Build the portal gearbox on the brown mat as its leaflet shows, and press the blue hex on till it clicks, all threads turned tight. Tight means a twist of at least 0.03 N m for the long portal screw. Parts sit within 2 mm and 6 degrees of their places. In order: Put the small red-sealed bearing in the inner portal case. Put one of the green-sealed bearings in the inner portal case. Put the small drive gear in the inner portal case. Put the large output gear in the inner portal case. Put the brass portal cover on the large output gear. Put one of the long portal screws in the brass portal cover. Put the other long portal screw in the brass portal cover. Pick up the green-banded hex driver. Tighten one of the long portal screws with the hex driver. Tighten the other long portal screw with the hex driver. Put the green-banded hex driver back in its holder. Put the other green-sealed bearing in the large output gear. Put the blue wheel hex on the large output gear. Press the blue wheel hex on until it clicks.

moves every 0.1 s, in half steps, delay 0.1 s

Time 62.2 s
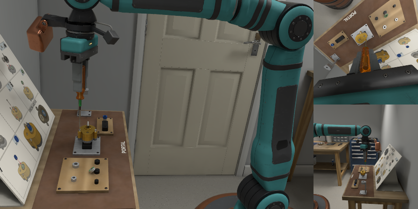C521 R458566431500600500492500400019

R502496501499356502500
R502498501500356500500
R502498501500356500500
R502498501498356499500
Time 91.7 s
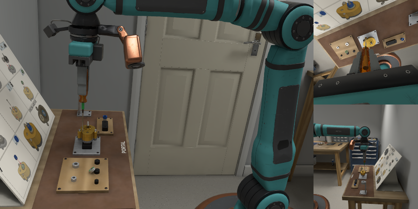C521 R460568431501600500497500600019

R502496501
R503494499
hold
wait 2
R502498501
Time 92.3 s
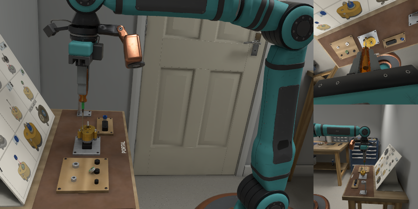C521 R460568430501600500497500600019

hold
hold
R502502501
R502506501
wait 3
R502500501
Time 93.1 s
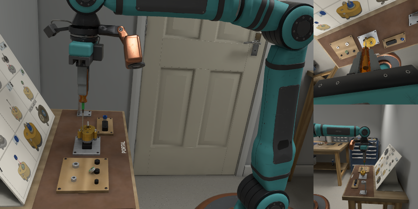C521 R460568430500600500497500600019

R503496499
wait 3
R502496501
hold
R502496501
hold
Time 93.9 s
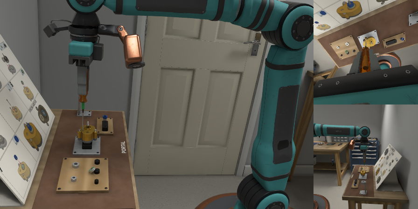C521 R460568430501600500497500600019

hold
R503502502
R506506501
hold
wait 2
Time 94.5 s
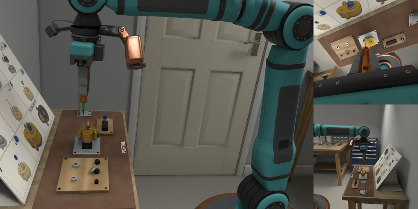C521 R460568431499600500497500600019

hold
R502500501
R502496501
R502494501
hold
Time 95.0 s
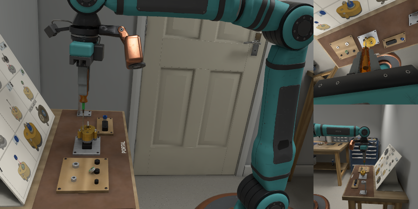C521 R460568431500600500497500600019

hold
hold
hold
R500490500
R497484501
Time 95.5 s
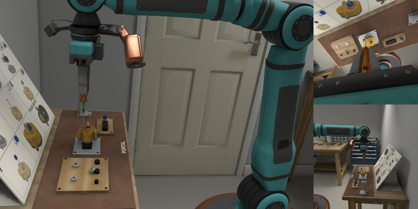C521 R460568431501600500497500600019

R493484500
R489490503
R489498503
R492502502
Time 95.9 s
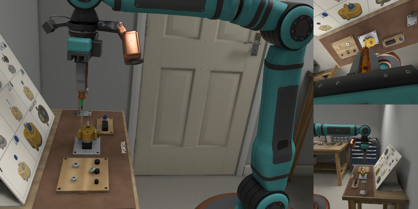C521 R459566431501600500497500600019

hold
hold
hold
R501502503
R500506504
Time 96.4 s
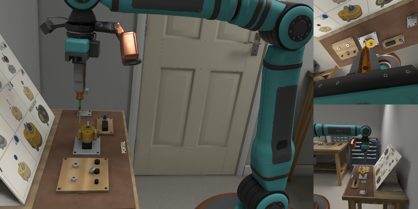C521 R458566431501600500497500600019

hold
hold
hold
R501500503502548501500
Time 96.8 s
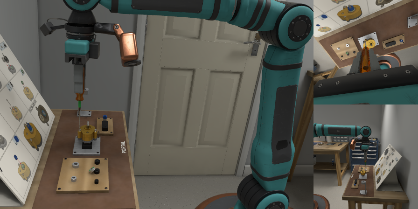C521 R458567431501600499497501600019

R502500501502594501500
R502500501502630501500
R502500501502640501500
R503500499502644501500
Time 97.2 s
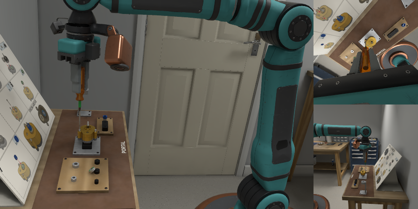C521 R458567431501600499545500589019

R504500500502646501500
R504500500502646501500
R503500499502644501500
R503500499502644501500
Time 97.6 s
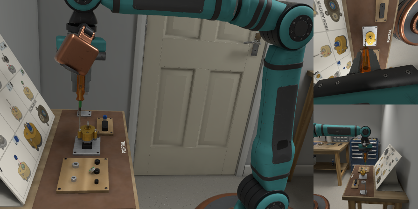C521 R458567431500600499597500526019

R503500499500644500500
R503500499500644500500
R503500499501644498500
R503500499501644498500
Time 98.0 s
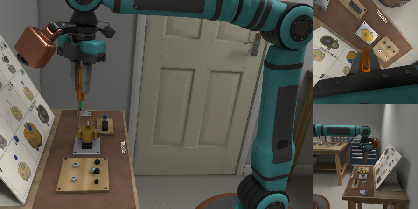C521 R458567431500600500584500446019

R503500499500644500500
R503500499500644500500
R503500499500644500500
R500500500498644499500
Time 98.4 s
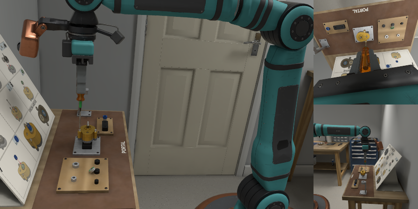C521 R458567431499600500516500401019

R500500500498644499500
R500500500498644499500
R502500501500644500500
R502500501500644500500
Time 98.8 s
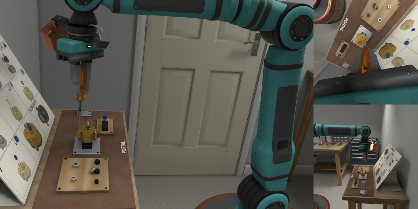C521 R458567431500600500438500422019

R502500501498644499500
R502500501498644499500
R502500501500644500500
R502500501500644500500
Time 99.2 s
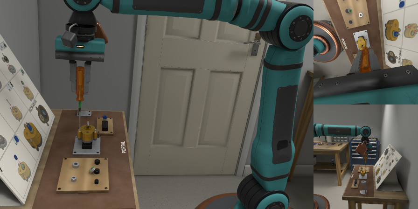C521 R458567431500600500400500493019

R502500501499644502500
R502500501499644502500
R502500501499636502500
R502500501499598502500
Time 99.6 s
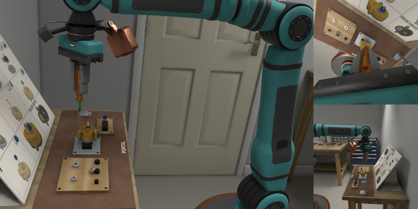C521 R458567431500600500428500569019

R502500501499554502500
hold
hold
hold
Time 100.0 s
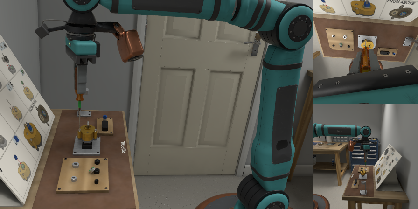C521 R458567431501600500455500589019

hold
R503494499
R503490499499490502500
R503488499499452502500
R503490499499408502500
R503494499500374500500
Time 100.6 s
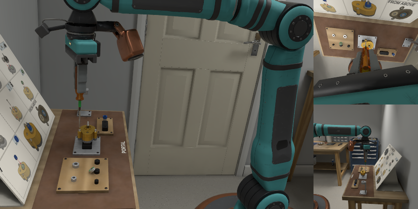C521 R458566431500600500449500586019

R503496499502362501500
R504496500502358501500
R503496502502358501500
R503498502500356500500
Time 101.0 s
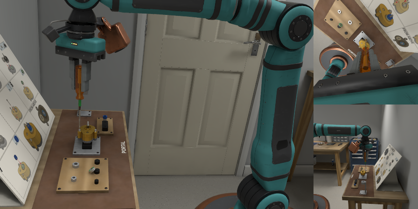C521 R458566431500600500404500528019

R502498501500356500500
R502498501499356502500
R504496500499356502500
R504496500499356502500
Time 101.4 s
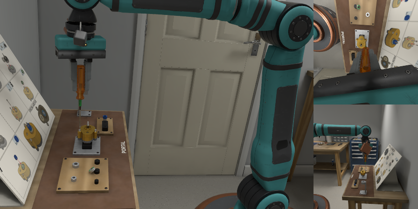C521 R458566431501600500415501448019

R503498502500356500500
R502498501500356500500
R501498503500356500500
R502498501499356502500
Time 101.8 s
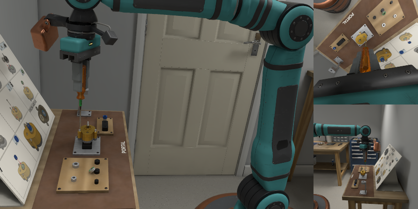C521 R458566431500600500481500402019

R502498501499356502500
R502498501500356500500
R502496501500356500500
R501498503500356500500
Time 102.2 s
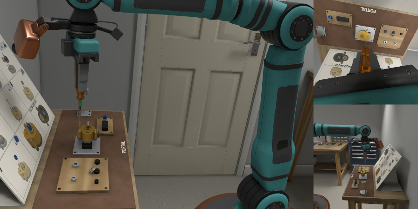C521 R458566431499600500560501420019

R501498503500356500500
R502498501501356498500
R500498500501356498500
R500498500501356498500
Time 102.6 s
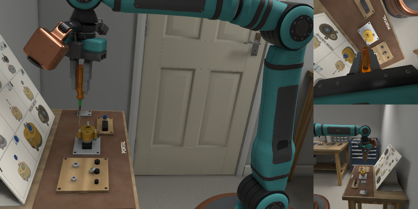C521 R458566431499600500600501491019

R500496500500356500500
R502496501500356500500
R503498499501356498500
R503500499501356498500
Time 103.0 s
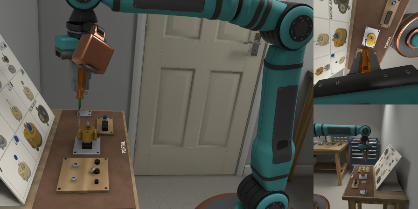C521 R458566431499600500574501568019

R501500498501362498500
R502498501500402500500
R502498501500446500500
hold
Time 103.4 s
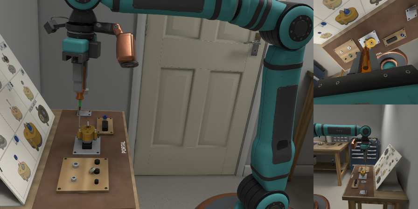C521 R458566431500600500505500600019

hold
hold
hold
R502500501
R501504503
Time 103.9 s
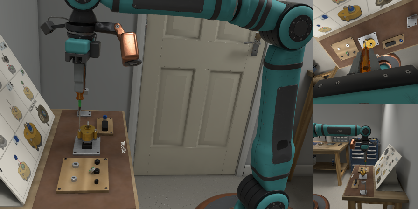C521 R458566431500600500497500600019

hold
R502502501
hold
hold
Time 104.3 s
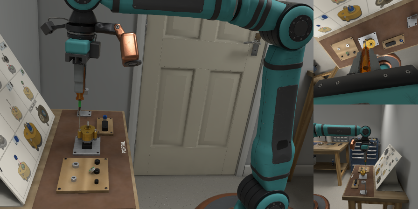C521 R458567431500600500497500600019

R502498501
R503496499
R503494499
hold
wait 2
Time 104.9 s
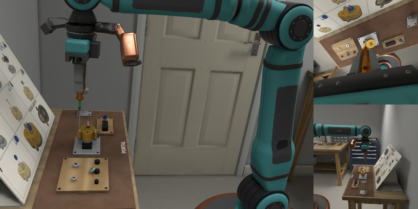C521 R458567431500600500497500600019

hold
R502502501
R502506501
hold
R502502501
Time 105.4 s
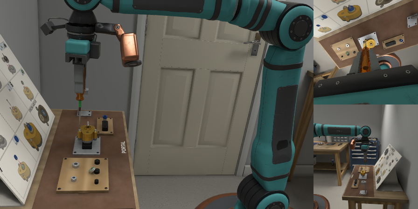C521 R458567431500600500497500600019

hold
hold
R503500502500546500500
R503500502500592500500
R503500502500630500500
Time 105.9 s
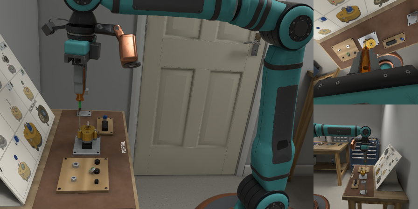C521 R458567431500600500509500600019

R502500501500640500500
R502500501500644500500
R503500502500644500500
R503500502500646500500
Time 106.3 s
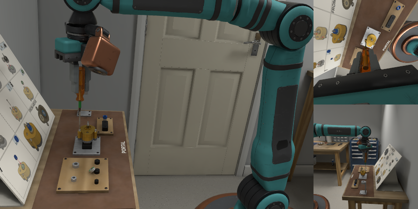C521 R458567431500600500577500563019

R503500502500646500500
R503500502500646500500
R504500500500644500500
R504500500500644500500
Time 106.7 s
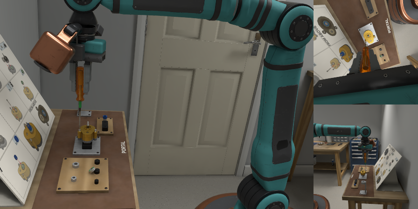C521 R458567431500600500599500485019

R503500499500644500500
R503500499500646500500
R503500499500646500500
R503500499500646500500
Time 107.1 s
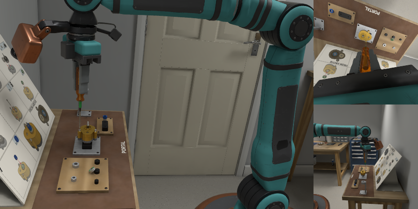C521 R458567431500600500555500417019

R503500499500644500500
R503500499500644500500
R503500499500644500500
R503500499500644500500
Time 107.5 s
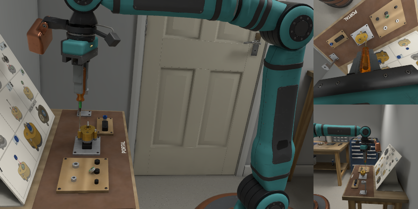C521 R458567431500600500475500403019

R501500498500646500500
R501500498500646500500
R501500498500644500500
R500500500500644500500
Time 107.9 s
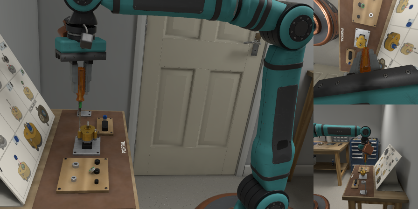C521 R458567431500600500411500454019

R500500500500644500500
R500500500500644500500
R502500501500644500500
R502500501500644500500
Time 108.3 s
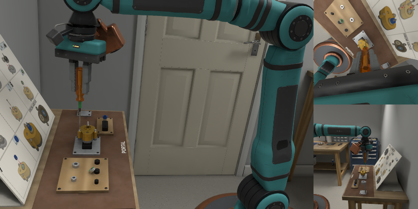C521 R458567431500600500406500534019

R502500501500638500500
R502500501500598500500
R502500501500554500500
hold
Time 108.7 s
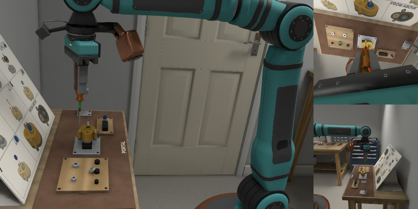C521 R458567431500600500451500587019

hold
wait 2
R502494501
R502490501500490500500
R502488501500452500500
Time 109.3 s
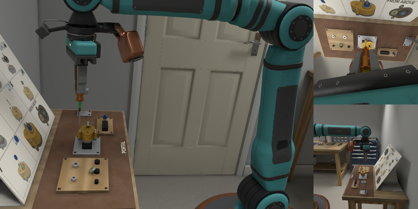C521 R458567431500600500455500589019

R503490499500408500500
R503494499500374500500
R503496499500362500500
R503498499502358501500
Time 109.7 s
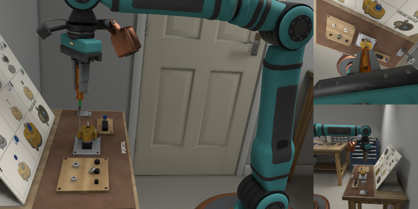C521 R458566431500600500423501564019

R503498499501358503500
R504498500499356502500
R504496500500356500500
R503496502500356500500
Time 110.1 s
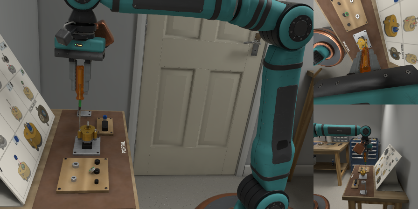C521 R458566431500600500401500487019

R502496501500356500500
R502498501499356502500
R503498502499356502500
R503498502499356502500
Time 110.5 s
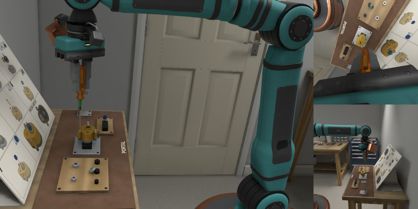C521 R458566431501600500443501418019

R503496502500356500500
R502498501500356500500
R502498501500356500500
R501498503500356500500
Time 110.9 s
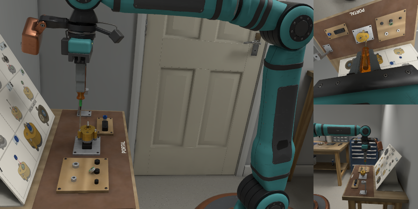C521 R458566431500600501523501403019

R501496503500356500500
R501498503498356499500
R502498501498356499500
R502498501500356500500
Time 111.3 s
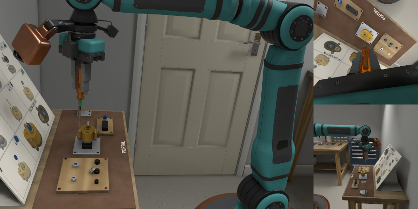C521 R458566431500600500587501452019

R500498500500356500500
R500496500501356498500
R500498500501356498500
R500498500501356498500
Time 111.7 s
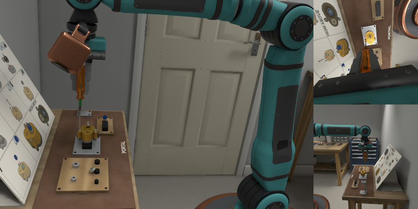C521 R458566431499600500595501532019

R502498501500356500500
R503498499500356500500
R503498499500362500500
R501498498500402500500
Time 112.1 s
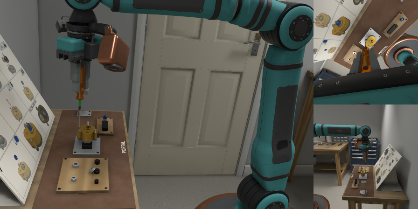C521 R458566431500600500540500592019

R500498500501446498500
hold
R502498501
hold
